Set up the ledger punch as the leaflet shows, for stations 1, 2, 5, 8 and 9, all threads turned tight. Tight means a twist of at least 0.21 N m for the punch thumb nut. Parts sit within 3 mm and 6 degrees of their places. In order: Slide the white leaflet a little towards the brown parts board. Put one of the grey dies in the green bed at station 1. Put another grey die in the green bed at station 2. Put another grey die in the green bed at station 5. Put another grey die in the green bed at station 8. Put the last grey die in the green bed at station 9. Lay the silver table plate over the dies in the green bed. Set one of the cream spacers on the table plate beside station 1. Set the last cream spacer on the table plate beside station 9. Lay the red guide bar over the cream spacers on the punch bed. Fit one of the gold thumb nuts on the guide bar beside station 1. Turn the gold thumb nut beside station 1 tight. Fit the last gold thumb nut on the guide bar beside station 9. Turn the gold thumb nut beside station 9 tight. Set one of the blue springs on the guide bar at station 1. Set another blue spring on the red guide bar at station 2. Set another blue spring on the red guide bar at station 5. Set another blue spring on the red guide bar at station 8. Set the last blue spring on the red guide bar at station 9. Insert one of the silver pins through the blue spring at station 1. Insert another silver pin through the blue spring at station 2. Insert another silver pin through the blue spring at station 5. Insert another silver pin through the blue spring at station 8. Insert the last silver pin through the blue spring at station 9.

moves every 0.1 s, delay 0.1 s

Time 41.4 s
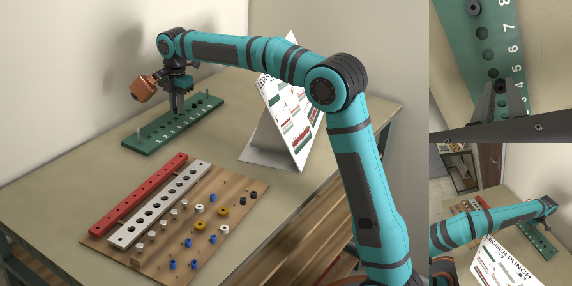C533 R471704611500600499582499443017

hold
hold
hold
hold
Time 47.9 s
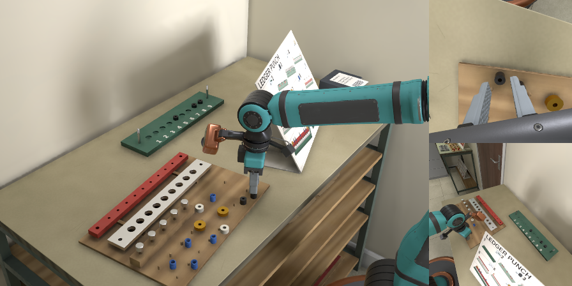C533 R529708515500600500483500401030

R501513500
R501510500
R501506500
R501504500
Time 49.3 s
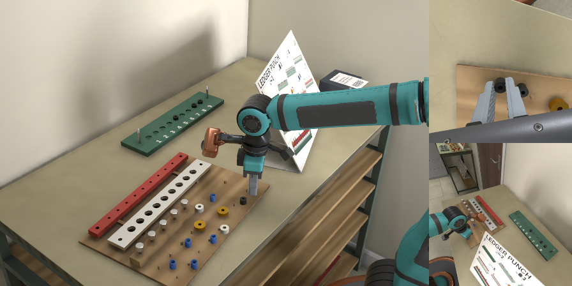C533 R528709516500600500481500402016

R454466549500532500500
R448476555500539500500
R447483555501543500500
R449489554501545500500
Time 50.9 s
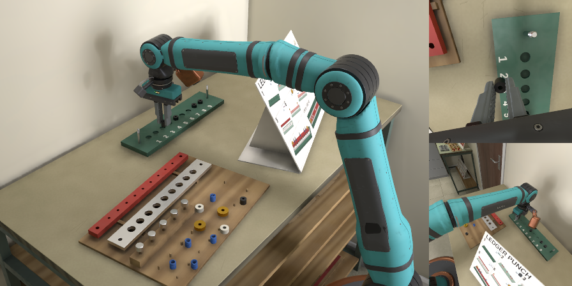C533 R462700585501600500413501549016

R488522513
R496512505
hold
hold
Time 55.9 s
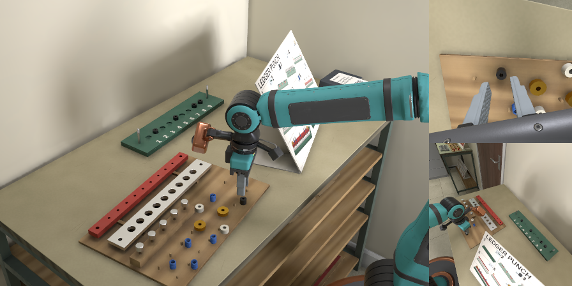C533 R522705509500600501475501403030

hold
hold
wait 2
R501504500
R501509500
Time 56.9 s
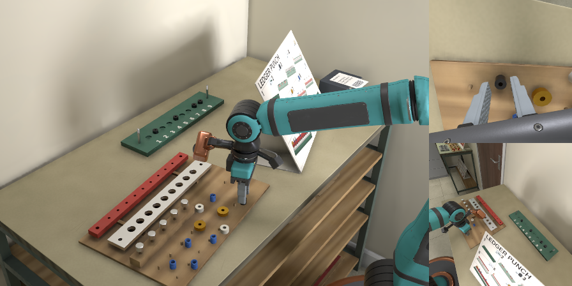C533 R522711509500600500474500403030

R501504499
R501502499500500500470
hold
R501499500
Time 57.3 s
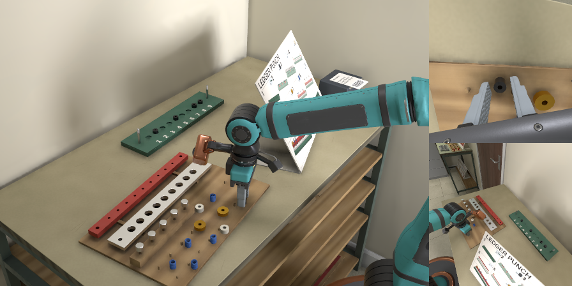C533 R522713508500600500474500403027

hold
R501498500
R501492500
R499483501500499500500
R491469510500497500500
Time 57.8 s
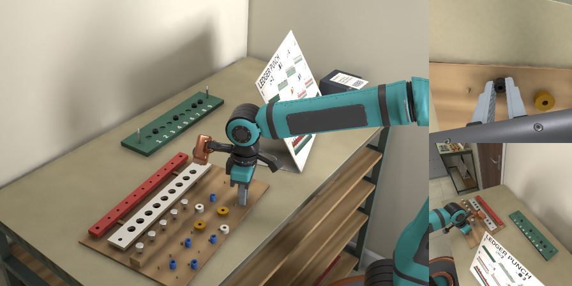C533 R522713509500600500474500403016

R479459522500493500500
R464458539500486500500
R453466551500479500500
R447476559500474500500
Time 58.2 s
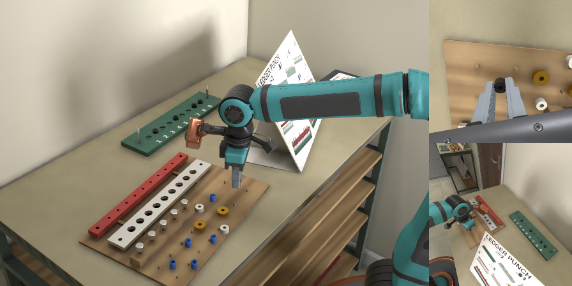C533 R516701515500600500481500402016

R444483561500471500500
R443488562501468500500
R443492563501466500500
R443497563501465500500
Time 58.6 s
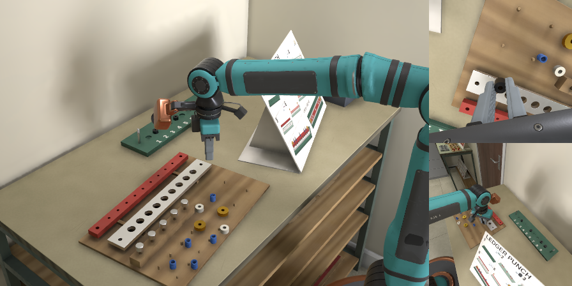C533 R497694535500600499515499401016

R443500563500465501500
R443504563500466501500
R443507563500468501500
R444513562501471500500
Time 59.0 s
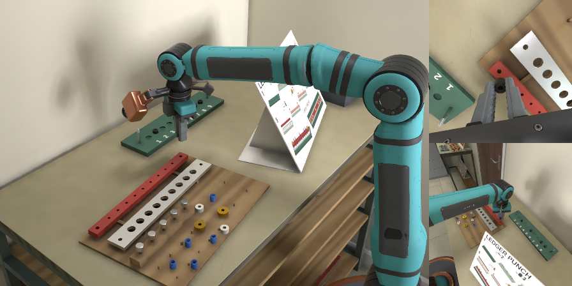C533 R477694557500600499554499416016

R446518559501474500500
R454525551501480500500
R463528541500486501500
R477527527
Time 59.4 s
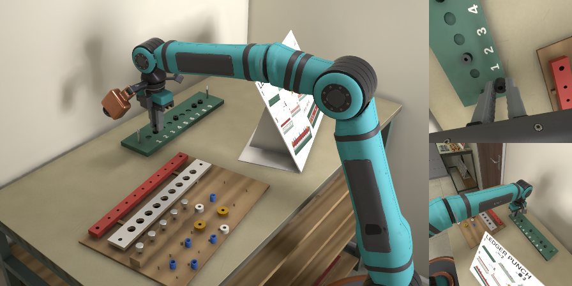C533 R457699578501600500578499438016

R488522514
R496513505
hold
hold
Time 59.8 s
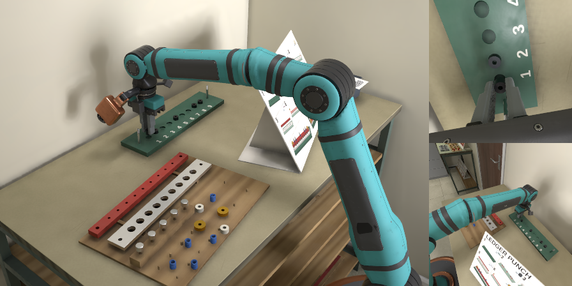C533 R451708585500600500582500443016

hold
R500502499
R500504500
R501506500
R502505501
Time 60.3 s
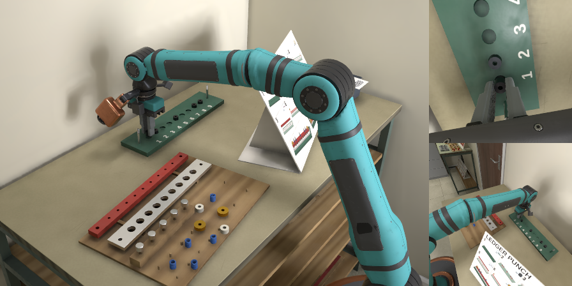C533 R451709585500600500582500442016

R502502499
R502500498
R501500498
R500500499
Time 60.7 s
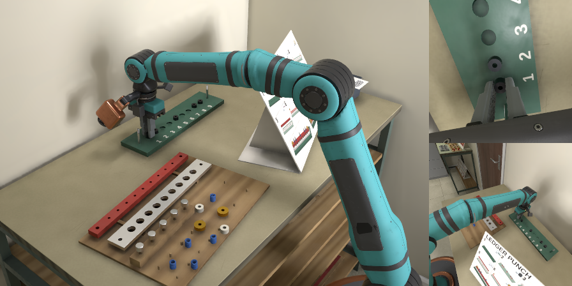C533 R451711585500600500582500442016

R499499500
R499499501
R501500501
R502501500
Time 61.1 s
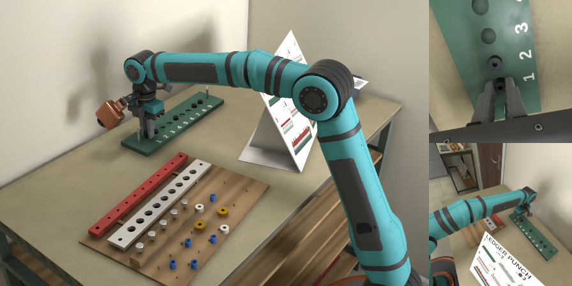C533 R450711585500600500582500442016

hold
R501500499
hold
hold
R501499500500499500514
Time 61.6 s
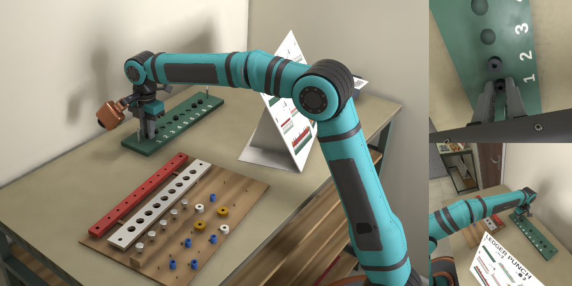C533 R451712585500600500582500442016

hold
hold
hold
R501494500
R501486500
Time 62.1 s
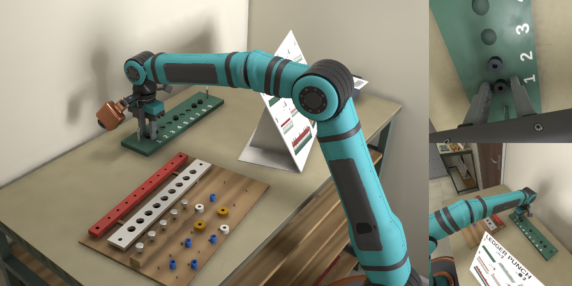C533 R451712585500600500582500443030

R503473493
R506461482
R509455464
R514458447500499500500
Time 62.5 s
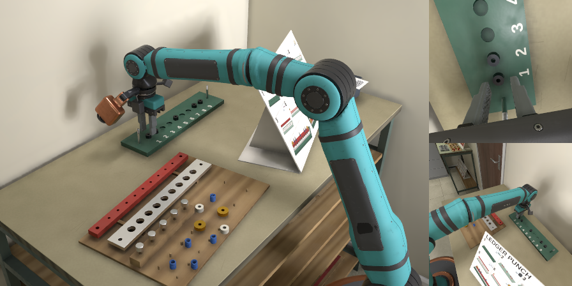C533 R451705583500600500582500443030

R517467434
R519477427500498500500
R519486425500498500538
R520492424500498500500
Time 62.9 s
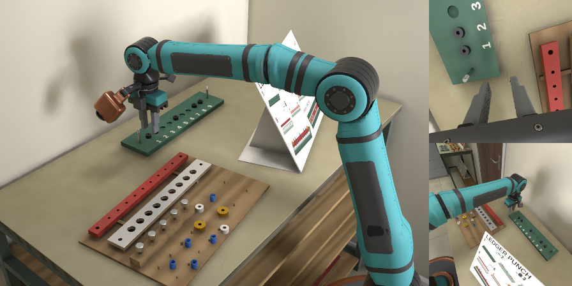C533 R456693563500600500583500444030

R520497423500498500500
R520502423499498500500
R520509424499498500500
R519516427499498500500
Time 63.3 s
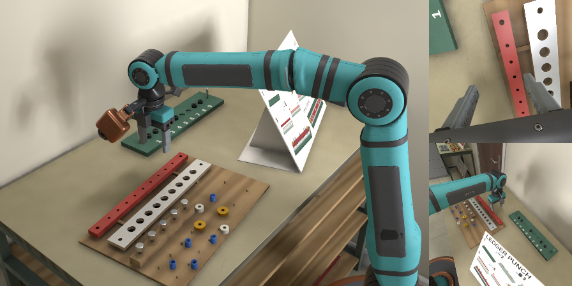C533 R463692536500600501584501446068

R517522435499498500500
R514528447
R510529464
R506526480
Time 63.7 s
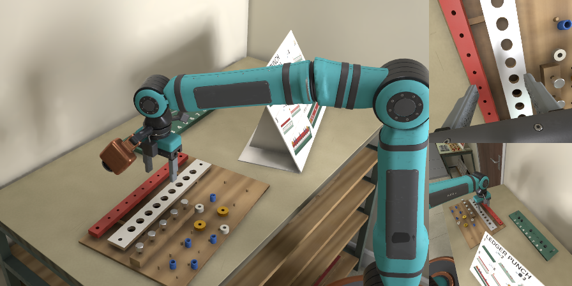C533 R469699513500600501586500448068

R504517491
R502509498
hold
R501499500
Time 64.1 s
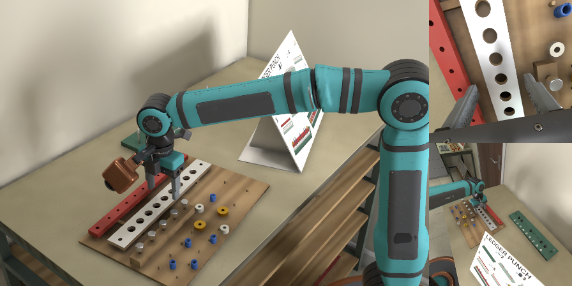C533 R470706508500600500586500448068

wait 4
R502499501
hold
hold
hold
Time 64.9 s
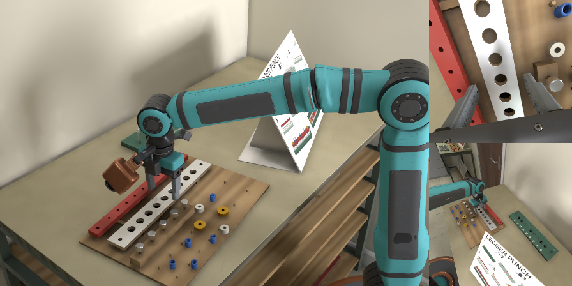C533 R470706508500600500586500448068

R501504500
R502509500
R502513500
R501512500
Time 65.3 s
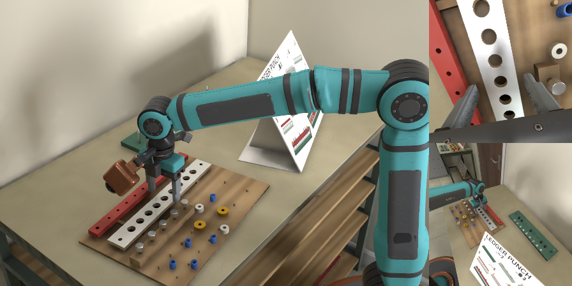C533 R470709508500600500586500448068

R501509500
R501507500
hold
R501501500
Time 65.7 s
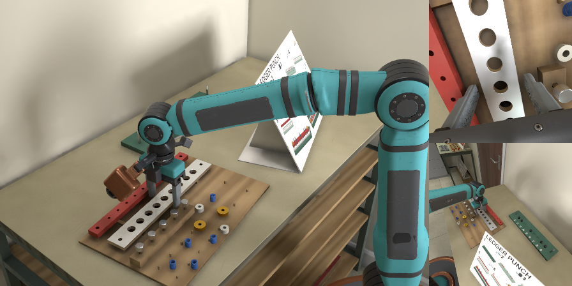C533 R470712508500600500586500448068

hold
R501499500500500500460
R501499500500500500460
R501498500500500500460
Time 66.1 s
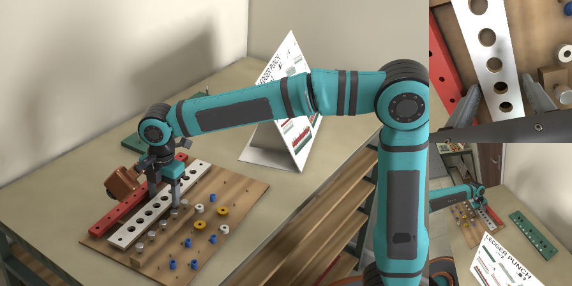C533 R470713508500600500586500448053

R501498501500500501490
R501494501500500500490
R501488500500500500490
R501476506
R502464517
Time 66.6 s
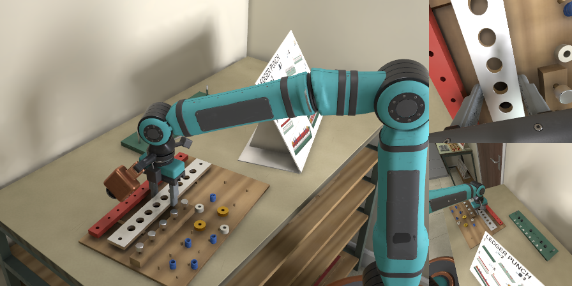C533 R470712508501600500586499448052

R502458533
R502461547
R501470556500501500500
R501478561
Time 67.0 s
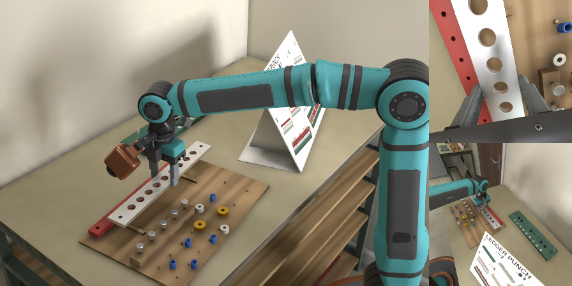C533 R470700517500600500586500448052

R502482563501502500500
R502485564
R502488564501502500500
R501490564
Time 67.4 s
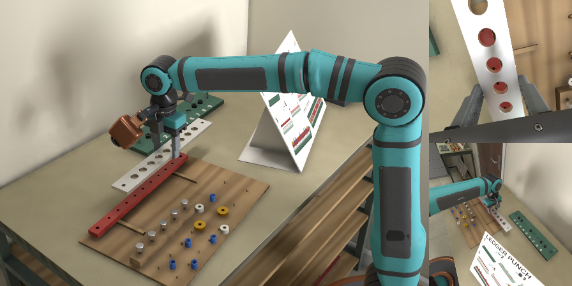C533 R470693538500600500585500447052

R501492565500502500500
R501493565
R502495565501502500500
R502496565
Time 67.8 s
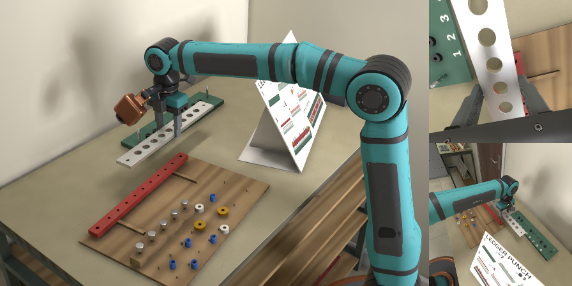C533 R470691561500600499584499446052

R502498565501502500500
R501499566
R501501565
R501503565501501500500
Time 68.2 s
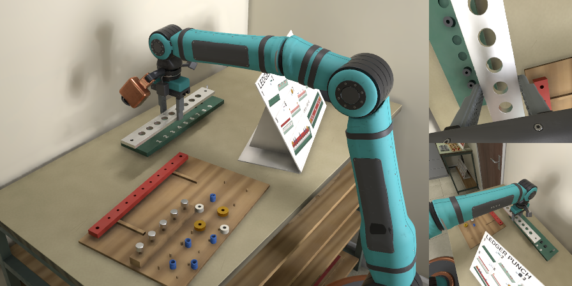C533 R470691583500600499583500444052

R501505561
R501508556501501500500
R501510544
R501511530
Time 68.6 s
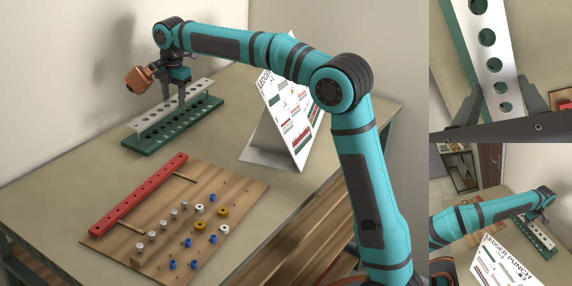C533 R470693605500600500582500443052

R500509516
R500504506
hold
hold
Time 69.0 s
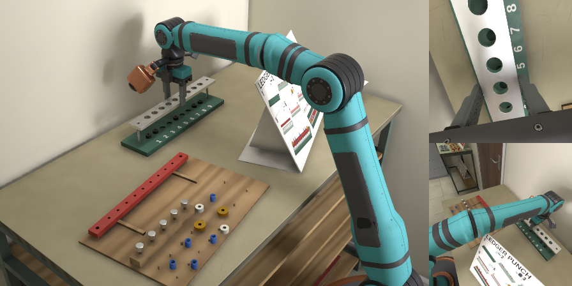C533 R470697613500600500582500443052

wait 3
R500498499
hold
hold
R501498498
R501500498
R501502498
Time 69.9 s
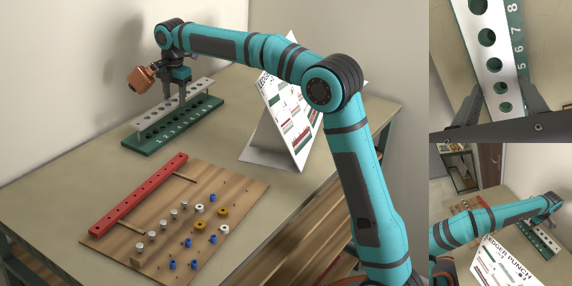C533 R470697613500600500582500443052

R500504499
R500504499
R500503500
R501503499
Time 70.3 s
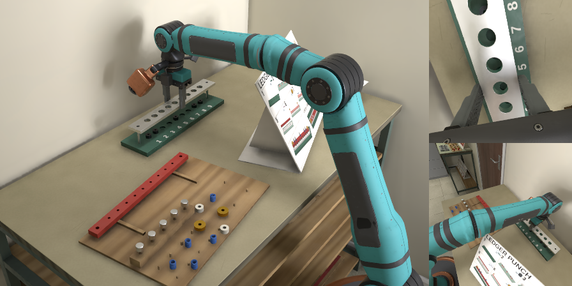C533 R470699613500600500582500443052

R501503499
R501504499499500501500
R501503500
R501503500
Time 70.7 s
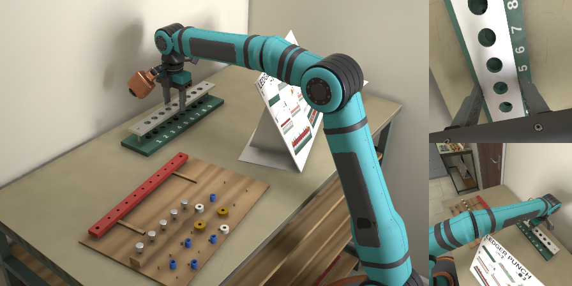C533 R470701613500600500582500443052

R500504499
R500504499
R501504499
R501502499
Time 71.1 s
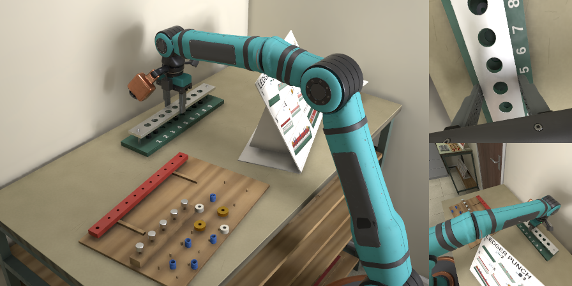C533 R470703613500600500582500443052

hold
hold
hold
hold
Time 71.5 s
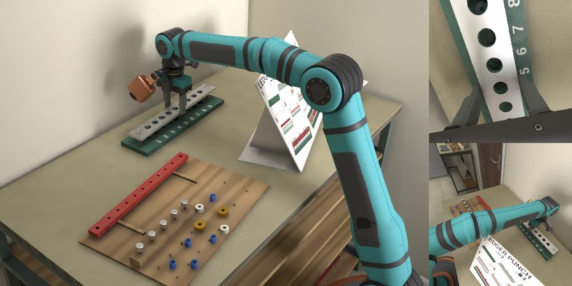C533 R470704613500600499582500443052

R501497500
R501497501
R502497500
R501497498
R500497497
R499498498
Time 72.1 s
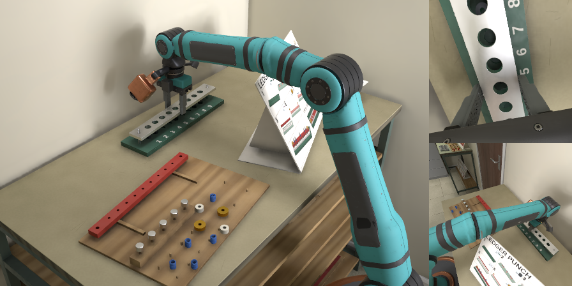C533 R470704613500600499582500443052

R498498500
R499498501
R501498501
R502498501
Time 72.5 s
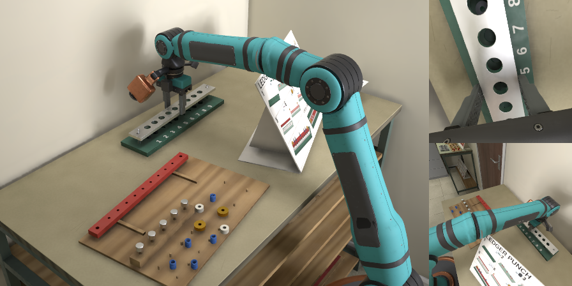C533 R470705613500600499582500443052

R503498500
R502498498
R501498497
R499498498
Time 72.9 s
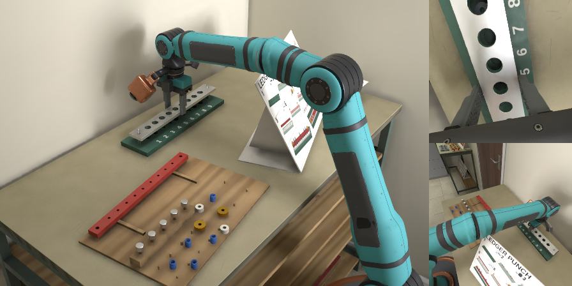C533 R470705613500600499582500443052

R498498499
R499498501
hold
R501498500
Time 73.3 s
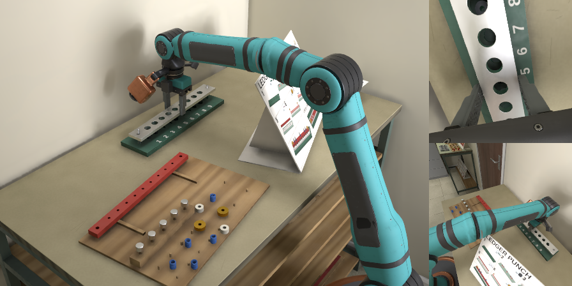C533 R470705613500600500582500443052

hold
hold
hold
R501499499
R501501499
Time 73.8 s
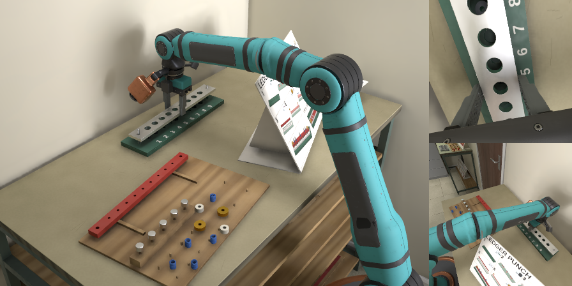C533 R470705613500600500582500443052

R501505499
R501508499
R501509499
R501509499
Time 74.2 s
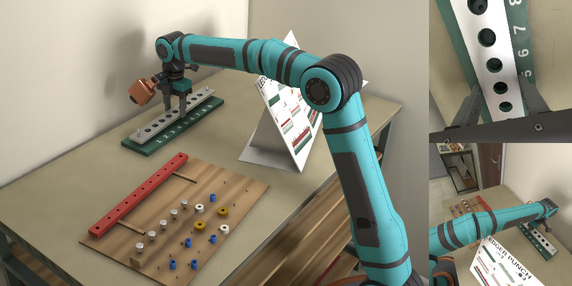C533 R470708613500600500582500443052

R500506499
R500505500
R500504499
R501503499
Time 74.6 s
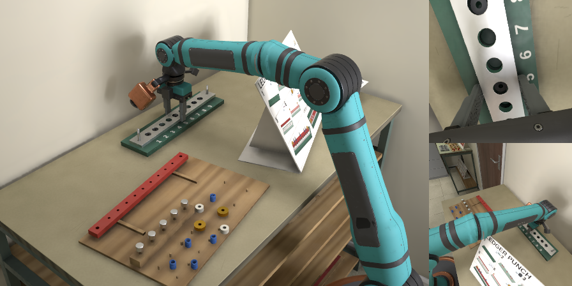C533 R470711613500600499582500443052

hold
R501499500501500499500
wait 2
R501500499501500500516
hold
